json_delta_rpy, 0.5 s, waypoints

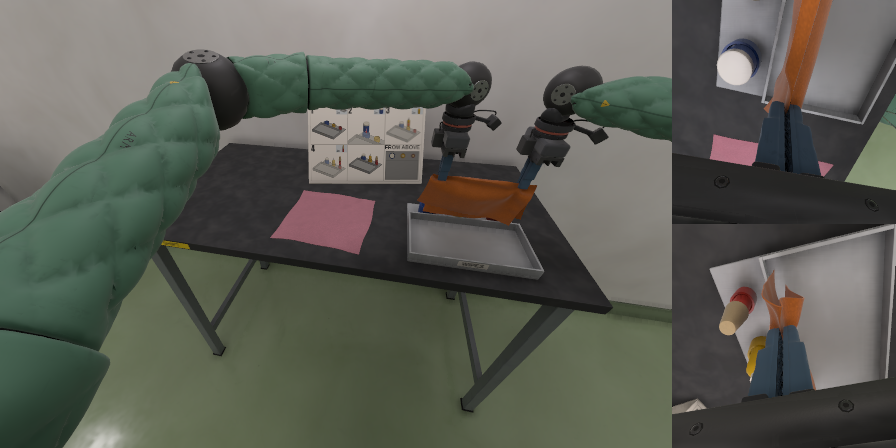R 735 -448 173, 0 1 -100, -99 16 0, 2. L 767 -257 176, 0 0 -100, -99 16 0, 2. Base. Camera 149 -4 513, 77 3 -64, 3 -100 -1

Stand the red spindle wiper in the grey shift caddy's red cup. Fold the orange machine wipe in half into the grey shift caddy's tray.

{"right": {"position": {"x": -78.8, "y": 16.2, "z": -88.7}, "rotation": {"roll": -3.9, "pitch": -20.3, "yaw": 0.3}, "grip": 0.01}, "left": {"position": {"x": -78.4, "y": 18.0, "z": -92.0}, "rotation": {"roll": -3.3, "pitch": -20.4, "yaw": 0.2}, "grip": 0.01}, "base": {"forward": 0.0, "left": 0.1, "turn_left": 0.0}}
